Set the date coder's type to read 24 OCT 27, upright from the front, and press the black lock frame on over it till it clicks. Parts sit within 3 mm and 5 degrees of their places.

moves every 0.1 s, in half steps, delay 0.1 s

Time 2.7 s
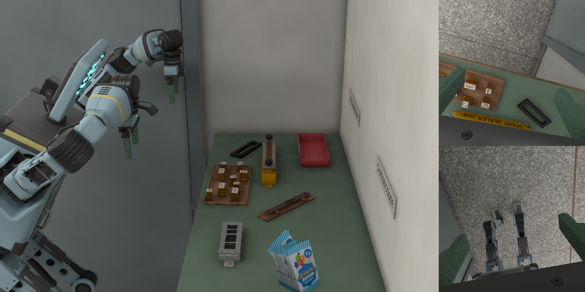C523 R422681665500600499496499400110e393650598 L451667753500600500504500600110e397642799

hold
B502498499
B507494495
B514489490
B521483485
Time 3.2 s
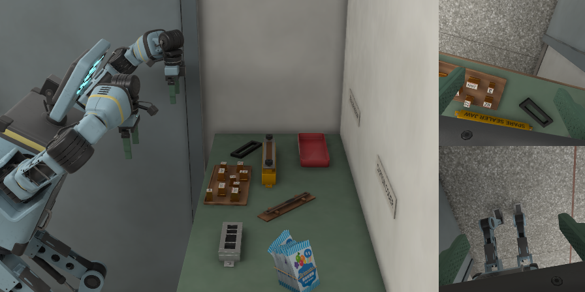C523 R422680663501600499495499400110e394650597 L452667751500600500505500600110e398642798

B527477481
B532472477
B537469474
B540466471
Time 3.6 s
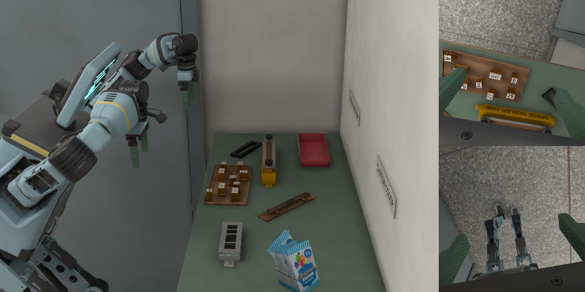C523 R432681645501600499489499401110e398650583 L467667732500600500511500599110e414642784

B542464469
B543463468
B543463469
B542464470
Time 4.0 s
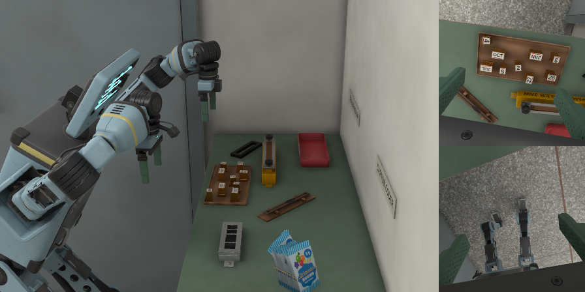C523 R444681618500600499480500402110e404650560 L487667701499600500520500598110e438642758

B540466471
B536469473
B532472477
B527477481
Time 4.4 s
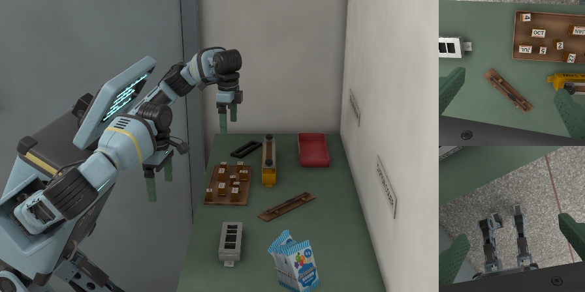C523 R452681593500600500472500404110e408650537 L502667671499600500528500596110e459642732

B521482485
B515488489
B508494494
hold
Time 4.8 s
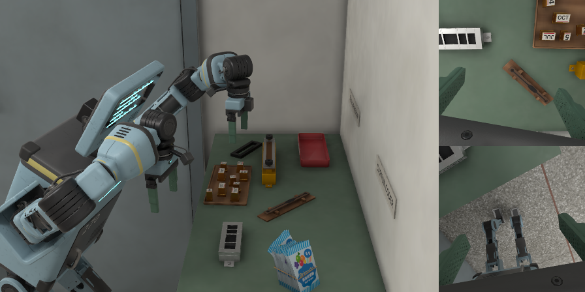C523 R456681580500600500468500405110e409650525 L509667656499600500532500595110e469642717

hold
R493498498 L498504507500490500460 B500500500
R489500487 L500512506500476500460
R484502476 L500522513500452500460
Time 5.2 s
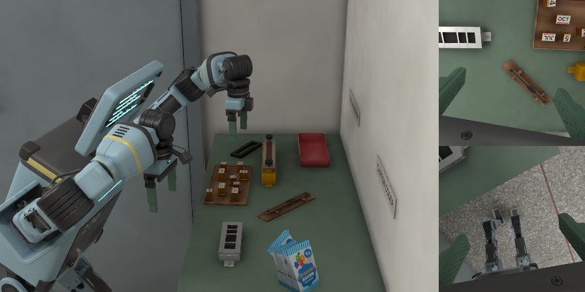C523 R454680580500600499468499405110e409650524 L508668657499600500527500596101e470642716

R479500473 L497528524500430500460
R479498480 L495532535498414501460
R485500486 L495532537498408501471e502524546
R493500492 L497534535500404500500e506528542
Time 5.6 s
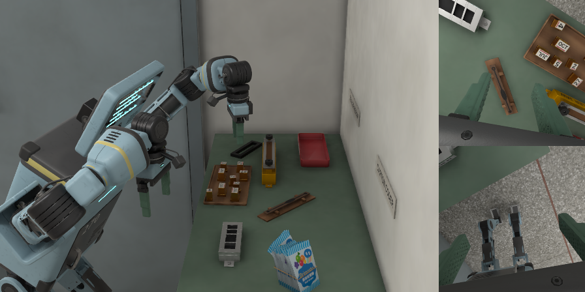C523 R450681574500600500468500405110e405652520 L508674663500600499474500596044e469643723

R501500496 L499536534500402500500e505532540
L497534535500402500500e502530539
L497532535498404501500e501530540
L497532535498404501500e498526539
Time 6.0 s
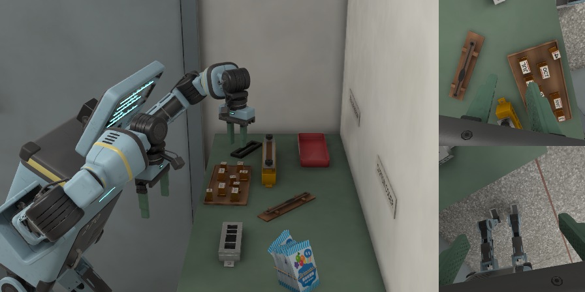C523 R450681574500600499468500405110e404652519 L507682670500600499416500555036e470650732

L497534535501402502500e497530537
L497534535501402502500
R500500500 L497534535500404500500e495530535
L497532535500404500500e493530536
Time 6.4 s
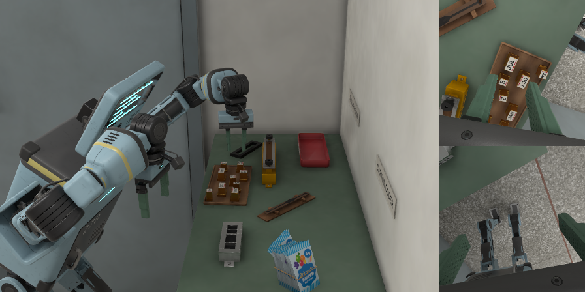C523 R450681574500600499468500405110e404652519 L506689678500600499401500486036e469656740

L497534535500402500500e492530534
L497534535500402500500e492530532
L497534535500402500500e488528533
L497534535498404501500e487528532
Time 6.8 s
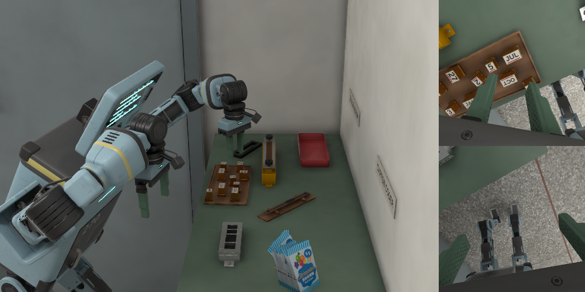C523 R450681574500600499468500405110e404652519 L506696685500600499435500424036e468663748

L497534535498404501500e487530532
L495534535501402502500
L495532535501402502500
L497534535500404500500
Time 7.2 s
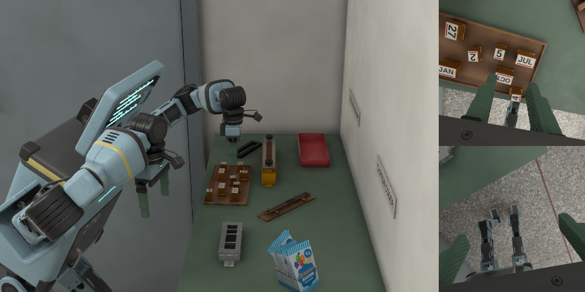C523 R450681574500600499468500405110e404652519 L505704693500600500502500400036e465669754

L497534535500404500500e485532526
L497534535501402502500e483530527
L497534537501402502500
L497532535500404500500
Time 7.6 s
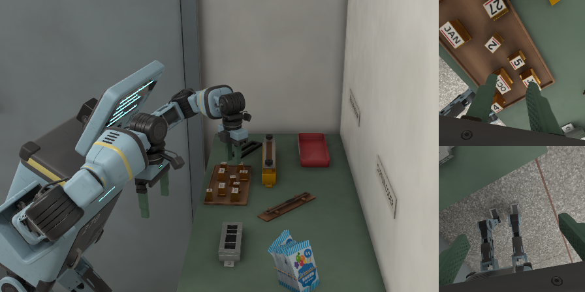C523 R450681574500600499468500405110e404652519 L504711700500600500568500427036e461675760

L497534535500406500500
L496532533500410500500
L497532528500418500500
L498524520500442500500
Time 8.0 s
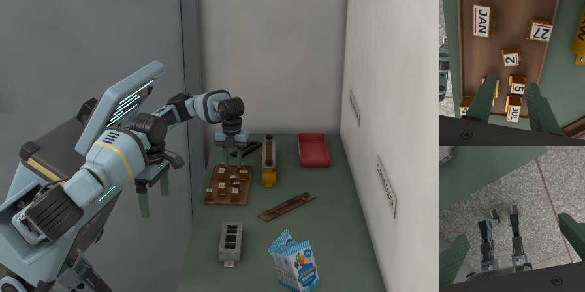C523 R450681574500600499468500405110e404652519 L503718708500600500599500486036e456680765

L500514513500466500500
L499506504499484503500
hold
L500500500500500500500
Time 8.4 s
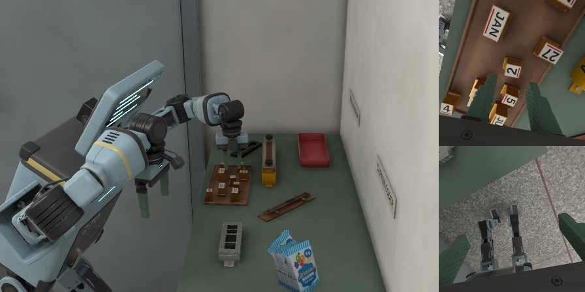C523 R450681574500600499468500405110e404652519 L503721710499600500600501510036e454682767

hold
hold
L499506503
L498514507
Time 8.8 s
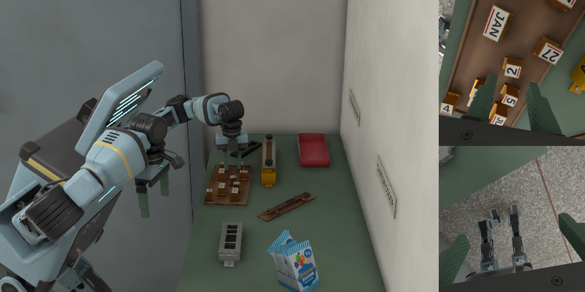C523 R450681574500600499468500405110e404652519 L503721710500600500600500509036e454683767

L498528507
L499540504
L501546502
L500544500
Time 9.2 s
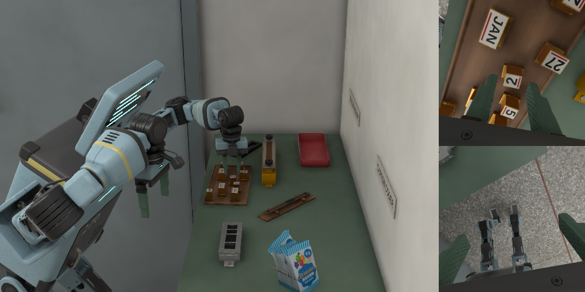C523 R450681574500600499468500405110e404652519 L502728711499600500600501509036e453685769

L500532500
L500520500
hold
L500502500
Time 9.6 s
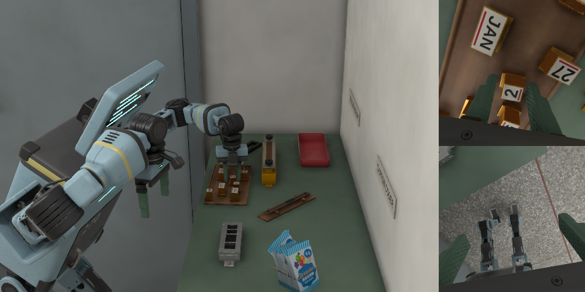C523 R450681574500600499468500405110e404652519 L502734711499600500600501509036e453687769

hold
hold
L500500500500500500464
hold
hold
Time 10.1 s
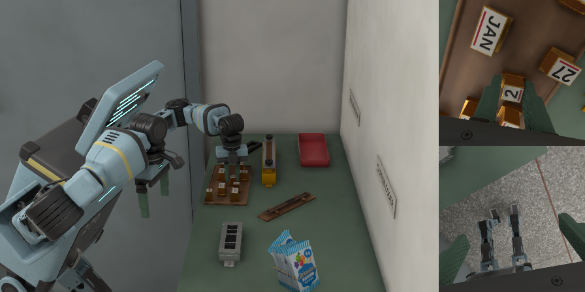C523 R450681574500600499468500405110e404652519 L502734711500600500600500509022e453687769

hold
L500490500
L500470500
L500454494500506500500
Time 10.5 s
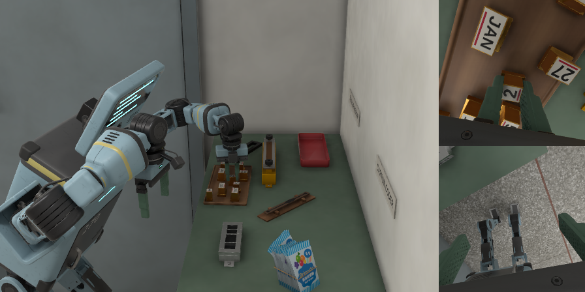C523 R450681574500600499468499405110e404652519 L502732711499600500600501509021e453687769

L499446485500516500500
L499454466500538500500
L499478446500562500500
L498498429500580500500e539474464
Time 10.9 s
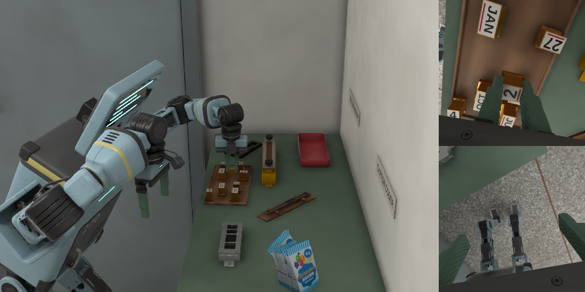C523 R450681574500600499468499405110e404652519 L502722706500600500599500489021e456683767

L496502419500590500500e544474456
L498500417500594500500e547476451
L498502417498596501500e544478450
L498504418498596501500
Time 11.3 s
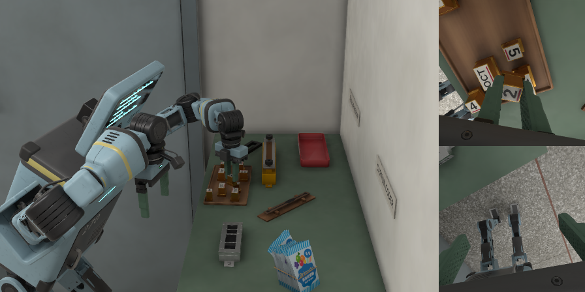C523 R450680574500600499468499405110e404652519 L502723689499600500570501429021e465678757

L498502417500596500500
L498502417500596500500
L498502417498596501500e539488434
L498502417498596501500e536488431
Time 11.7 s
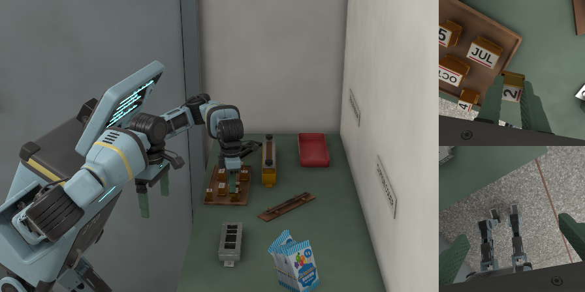C523 R450681574500600499468499405110e404652519 L501723671499600501506501400021e475675744

L498502417497596499500e534494430
L498502417497596499500e531498429
L498500418500596500500
L498500418500596500500
